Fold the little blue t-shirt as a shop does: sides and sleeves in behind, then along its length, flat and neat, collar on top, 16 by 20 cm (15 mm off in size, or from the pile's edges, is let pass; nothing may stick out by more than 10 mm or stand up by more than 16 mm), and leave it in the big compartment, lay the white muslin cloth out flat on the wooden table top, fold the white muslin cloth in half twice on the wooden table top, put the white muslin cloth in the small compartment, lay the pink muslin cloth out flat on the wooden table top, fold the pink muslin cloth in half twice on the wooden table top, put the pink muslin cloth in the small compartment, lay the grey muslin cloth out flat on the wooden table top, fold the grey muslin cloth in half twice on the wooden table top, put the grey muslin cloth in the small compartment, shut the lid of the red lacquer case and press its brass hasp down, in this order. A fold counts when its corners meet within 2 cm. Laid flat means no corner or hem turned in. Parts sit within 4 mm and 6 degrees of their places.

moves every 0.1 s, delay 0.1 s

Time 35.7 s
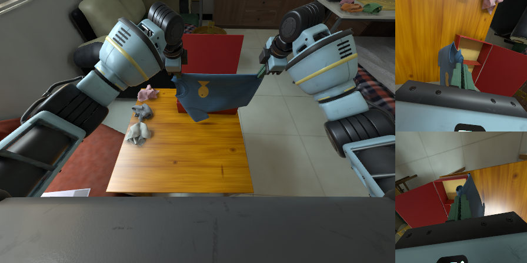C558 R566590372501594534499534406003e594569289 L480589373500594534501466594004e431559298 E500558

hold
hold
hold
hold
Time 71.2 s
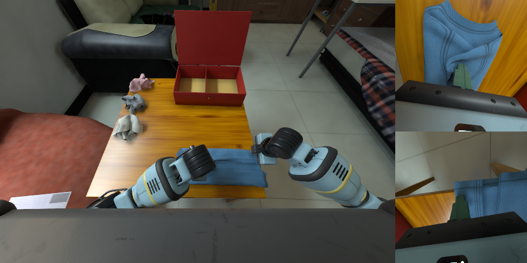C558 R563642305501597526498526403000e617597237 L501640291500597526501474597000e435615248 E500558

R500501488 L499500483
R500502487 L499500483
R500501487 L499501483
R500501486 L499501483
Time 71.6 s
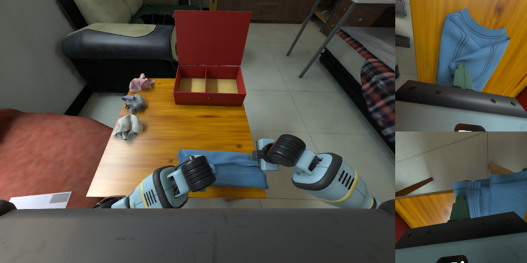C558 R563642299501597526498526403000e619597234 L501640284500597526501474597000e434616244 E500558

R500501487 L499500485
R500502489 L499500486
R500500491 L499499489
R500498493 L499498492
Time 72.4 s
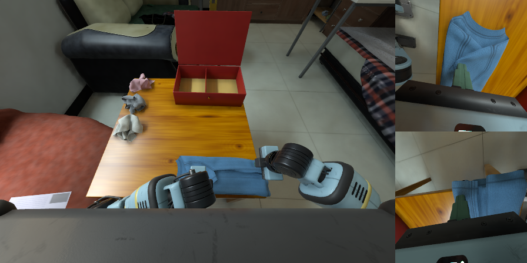C558 R563639292500597526498526403000e622595230 L500636275501596527502473596000e429612252 E500558

R500485498 L499486498499500500500e493475541
R500488499499499499500 L499488499e497482527
R500492500 L500492500e499488515
R500497500500500500500 L500497500
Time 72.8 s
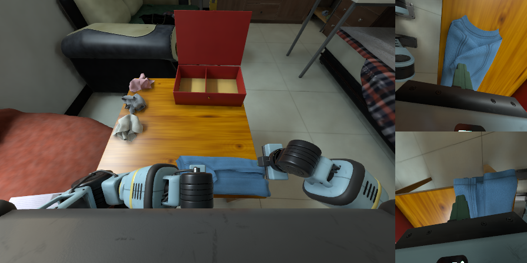C558 R563633292501597525499525403000e622594232 L500631275501596526501474596000e427604265 E500558

hold
hold
hold
R499499499499500500510 L496496500499498500510e496494507
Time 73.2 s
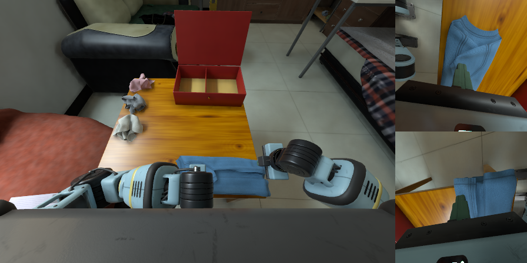C558 R563633292501597526499526403000e622594232 L500631275501597526501474597000e427604265 E500558

R499499498498500500512 L490491500498495499512e491488514
R498499497497500500500 L484485501498491498500e485482518
R497499496496500500522 L479481501497489498510e481479518
R497499495495500500500 L476479502496487498500e477478515
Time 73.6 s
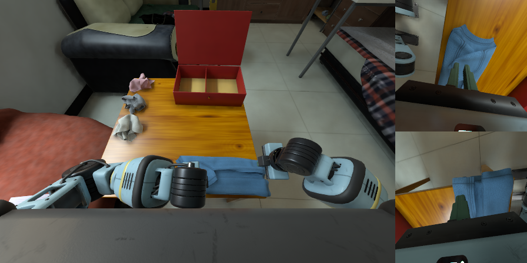C558 R562633291501598521499521402000e621594233 L493624275500597523489477597022e421597272 E500558

R498500495495500500531 L474480502496486497509e475479511
R498500495495500500500 L473481503496487497500e472478510
R497500494495500500510 L473482503497488497505e470474510
R498500494495500500500 L472483504498490498500e468470509
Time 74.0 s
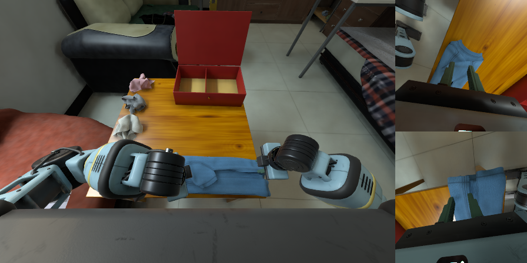C558 R561633288501599514499514401039e620595235 L482616276500598518469483594036e409587276 E500558

R498500494495500500508 L471484506499492499506e466466506
R498500494495500500500e500497506 L471486508499493499500e465463503
R498501494494500500508e502495507 L471487510500494499506e464461499
R498502494494500500500e502495507 L472488511500494499500e466463495
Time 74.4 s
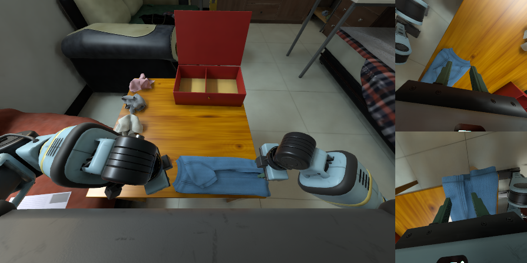C558 R560633285501600506499506400055e620595237 L469609280501598517458484589048e393571278 E500558

R498502494495500500503e502496506 L473489511500494499500e469470490
R499501495497500500500e503496504 L479493509499495500500e477483489
R499501497498500500500e503495504 L486496507500497500500
L493498504500499500500
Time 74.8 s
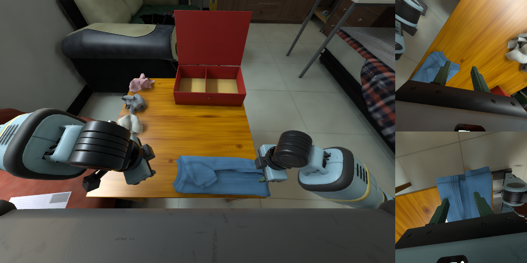C558 R559634283501600500499501400058e621593240 L460606284500598517452485586048e383562274 E500558

R500500499499500500500 L497499501500500500503
hold
R500500500
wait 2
R499500500500500500503 L507502500499502500503
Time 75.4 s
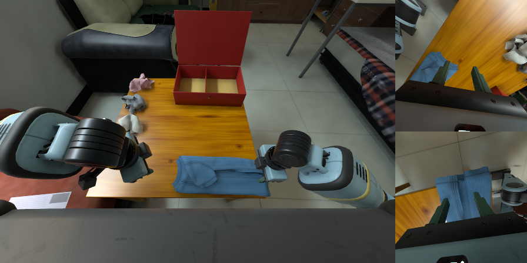C558 R559634283501600500499500400058e621593240 L459606284500598517452485586051e382562273 E500558

R498500500500500500510e502496504 L515504501498504500511
R497500501 L523507501498508501500
R496500501500500500508 L528510502497510501510
R495500501 L530513502496511501500
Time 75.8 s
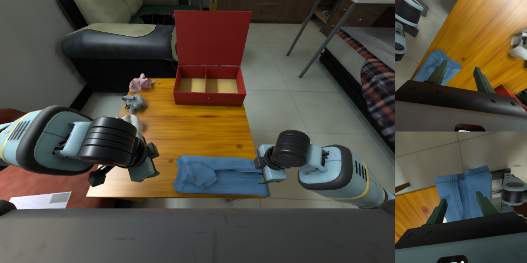C558 R558634283501600500499500400075e620592241 L466608284501599514459487590069e391565279 E500558

R495500501500500500507e499498506 L529516501496512502509
R494500501 L528518501497513501500
R494500501500500500508 L526519501497513501509
R494500500e498500504 L523520501496512501500
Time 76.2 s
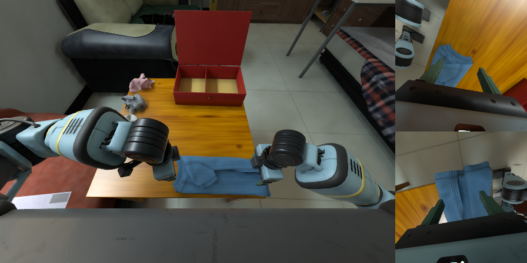C558 R556634284501600500499500400090e619592244 L479615285501600508477492597088e403569284 E500558

R495500501e500497506 L520521501496512501503
R495501501 L517523501497510501500
R494504500 L514525501497508500500
R495507501 L512527501498507500500
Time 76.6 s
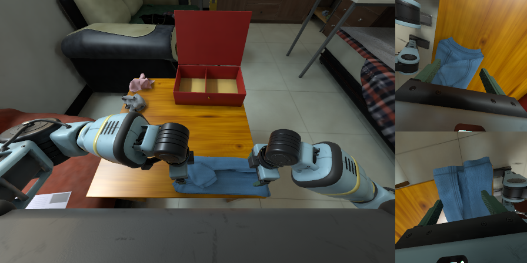C558 R553634284501600500499500400091e618592246 L487625286500600503494497600093e411574285 E500558

R495509501500500501503 L510527501498505500500e510508499
R496509500 L507522501499503500500
R497506500500500500500 L504514500500502499500
R499503500 L501507500
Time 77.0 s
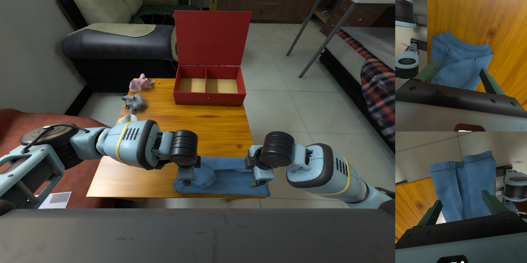C558 R551638284500600500499500400094e617594245 L491636286499600500501500600093e414577285 E500558

L500503500500501500500
hold
R500500500
hold
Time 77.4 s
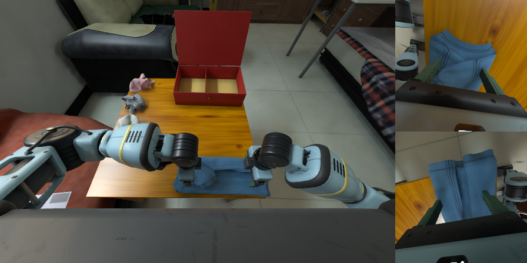C558 R551638284500600500499500400094e617594245 L491637286500600500502500600093e415577285 E500558

R500503500 L500502500
R500506500 L500505500
R500509500 L500509500
R500511500 L500511500
R500510500 L500510500
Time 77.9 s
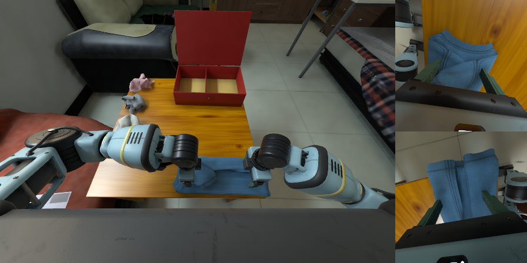C558 R551641284501600499499499400094e616595244 L491640286500600500502500600093e415579284 E500558

R500507500500500500497 L500507500
hold
R500503500 L500502500
hold
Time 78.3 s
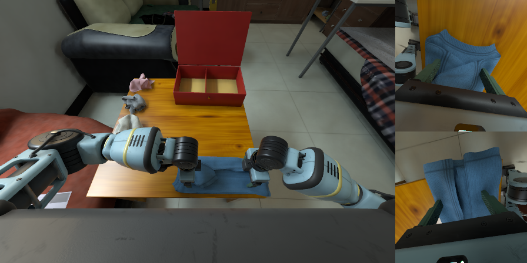C558 R551643285500600500499500400091e616595244 L491642286500600500502500600093e415580283 E500558

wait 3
R500503504499500500509 L500502503499499500506
R500503508499500500517 L500502506499499500513
R500503510 L500502508500500500500
R500503509500500500500 L500502507
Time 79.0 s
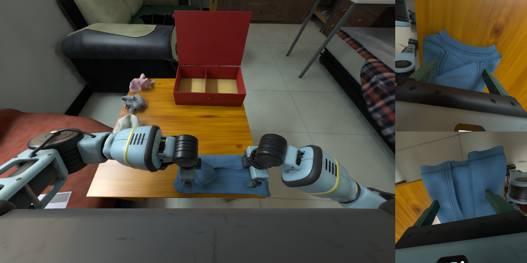C558 R551643287501600500499500400108e615595246 L492642288500600500502500600106e415579284 E500558

R500503506 L500502505
hold
hold
hold
R500497501 L500496501
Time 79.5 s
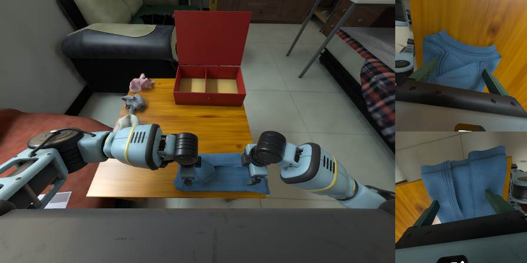C558 R551643289501600500499500400108e615595247 L492642289500600500502500600106e415579284 E500558

R501491500 L499490500
R501482500 L499482500
R500475500500500500493 L500475500500500500492
R500474500e504489511 L499474501500500500493
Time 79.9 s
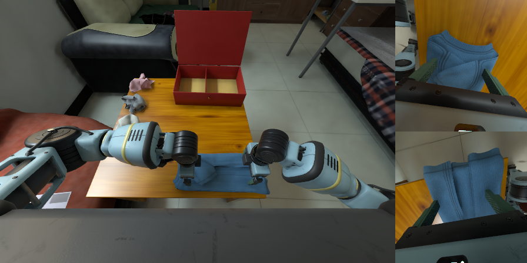C558 R551637289500600500499500400108e615593248 L491636289500600500502500600106e414576285 E500558

R502476500500500500489e508483513 L497476500500500500488
R506477499e512479512 L493476500
R509478499499500500490e514477509 L489477500500500500483
R513479499e516475505 L484479500
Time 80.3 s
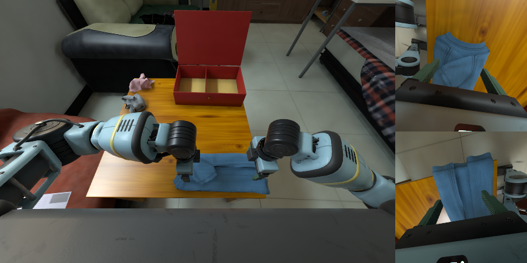C558 R553626289501600500499500400085e620584253 L489625289500600500502500600087e411571287 E500558

R516480500500500500491e518474501 L480480500500500500491
R519482499e518477495 L475481500
R522483499500500500491 L472482500499500501492
R524485499 L470484500
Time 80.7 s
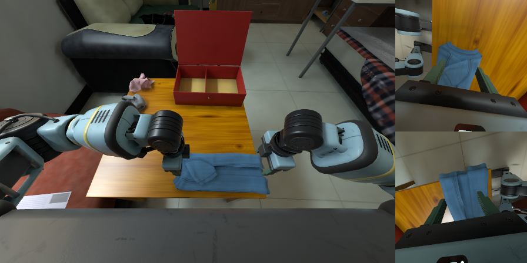C558 R561618288500600500499500400066e628574251 L480616289500600500502500600066e401566284 E500558

R524488499500500500496 L470487500500500500496
R520492499 L475491501e476488490
R514495500 L482494501
R507498500 L491497500
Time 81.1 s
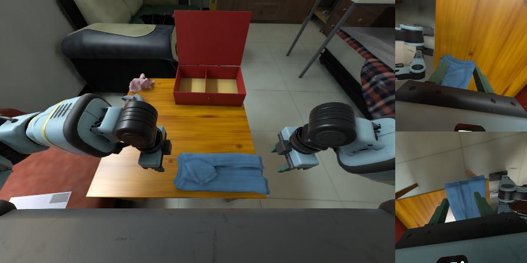C558 R570613288500600500499500400060e634568246 L468611289500600500502500600060e391561280 E500558

hold
R500500500
hold
R500499500 L500500500
R500495500e499497499 L500496500e502502497
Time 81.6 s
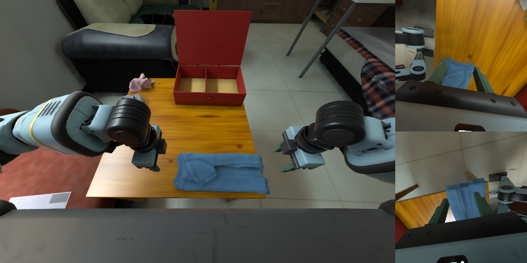C558 R571613288501600500499500400060e634568245 L467610289500600500502500600060e390561280 E500558

R500489500e498493497 L500488500e502500494
R500482500e497487497 L500481501e503494493
R500476500e497484498 L500476501e503490494
R500473501e497483498 L500474500e504488495
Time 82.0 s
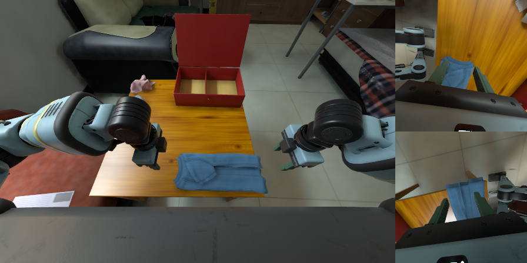C558 R571612290501600500499500400060e633569246 L466610291500600500502500600060e391565279 E500558

R500476500500500500500e497483498 L500476499501500500500e503487495
R500480500e498483498 L500480500e503486495
R500480500e498483498 L500480500e503486496
R500482500e498484498 L500481500e503486496
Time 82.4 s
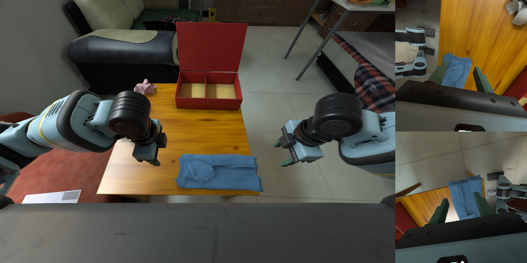C558 R571611293500600500499500400060e632571249 L466609294500600501502499600060e392568279 E500558

R500481500e498484498 L500481501e503486496
R500481500e498483498 L500481500e503487496
R500483500e498484498 L500483500499500500500e503489495
R500488500e498487497 L500489500e503492494
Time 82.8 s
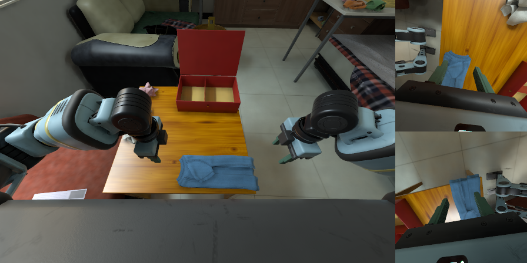C558 R571612295501600500499500400060e631572250 L466609296500600501502499600060e393571280 E500558

L500496499e503499495
R500500499 Le502503498
R500501499499500500500
hold
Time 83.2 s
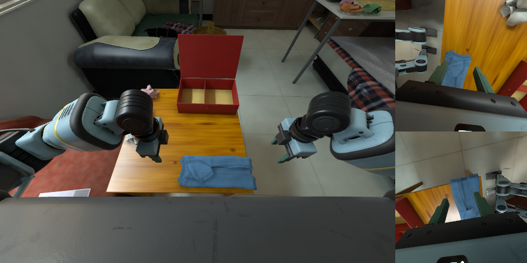C558 R571614296501600500499500400060e631575250 L466612297500600500502500600060e394575279 E500558

hold
hold
B500499501
B499497502
B499496504
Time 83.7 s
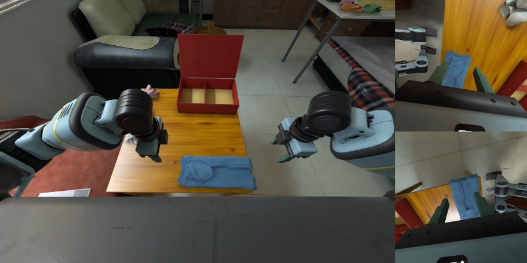C558 R571614296501600499499499400060e631574251 L467611297500600500502500600060e394575279 E500558

B499494506
B498493508
B497491509
B497489511
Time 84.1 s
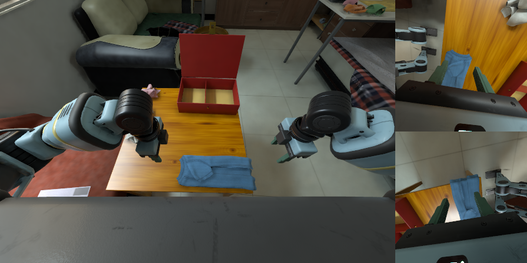C558 R571614296501600499499499400060e631574251 L466611297500600500502500600060e394575279 E500558

B497488513
B496486514
B496484516
B496483517
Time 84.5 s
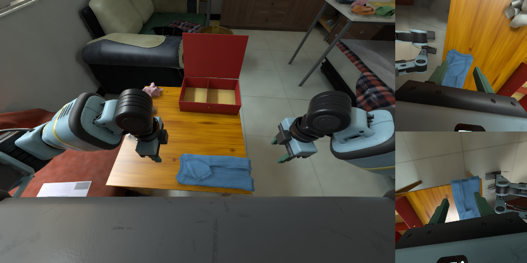C558 R571614296501600499499499400060e632574251 L467611297500600500502500600060e394575278 E500558

B495482519
B495480521
B495478522
B494477523
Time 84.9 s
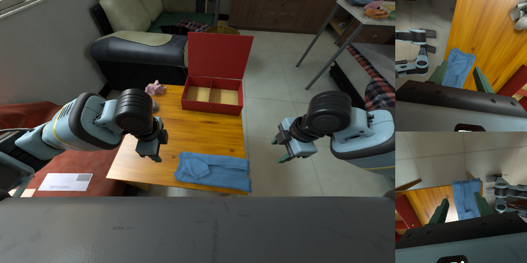C558 R571614296501600499499499400060e632574251 L467611297500600500502500600060e394575278 E500558

B494476525
B494474527
B493473528
B493472529
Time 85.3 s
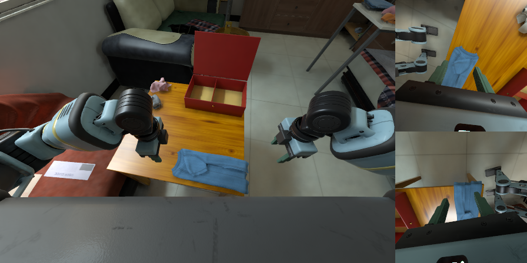C558 R571614296501600499499499400060e632574252 L467611297500600500502500600060e394575278 E500558

B493471530
B493470531
B492468532
B492467533
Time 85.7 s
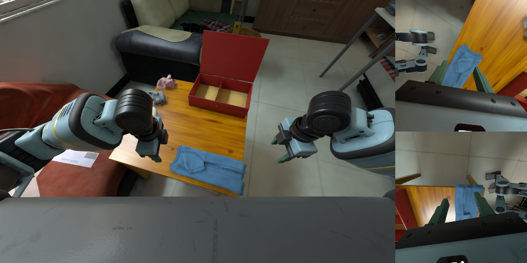C558 R571614296501600499499499400060e632574252 L467611297500600500502500600060e394575277 E500558

B492466534
B492465535
B491465536
B491464538
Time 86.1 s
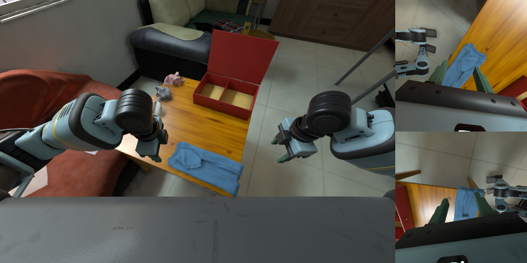C558 R571614296501600499499499400060e632574252 L467611297500600500502500600060e394575277 E500558

B491463538
B491462538
B491461539
B491461540
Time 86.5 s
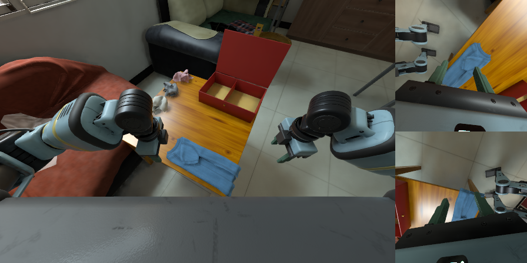C558 R571614296501600499499499400060e632574252 L466611297500600500502500600060e395575277 E500558

B491461541
B491460541
B490459541
B490459541
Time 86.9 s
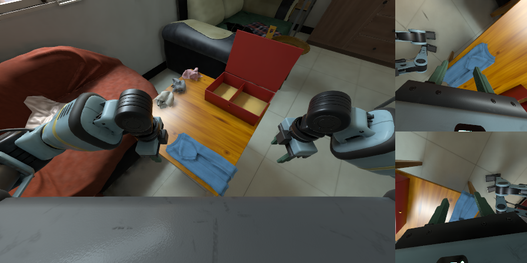C558 R571614296501600499499499400060e632574252 L466611297500600500502500600060e395575277 E500558

B490459542
B491459542
B491459542
B491459542
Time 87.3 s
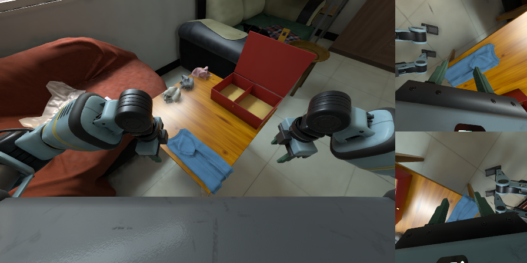C558 R571614296501600499499499400060e632574252 L466611297500600500502500600060e395575277 E500558

B490459542
B490459542
B490460541
B491460541
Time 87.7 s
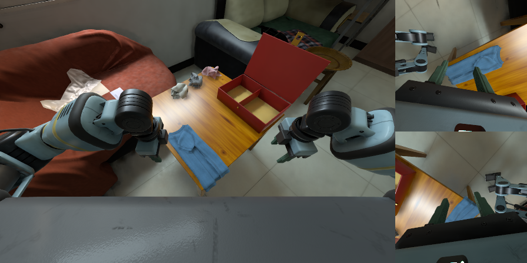C558 R571614296501600499499499400060e632574252 L466611297500600500502500600060e394575277 E500558

B491460541
B491460540
B491461539
B491461539
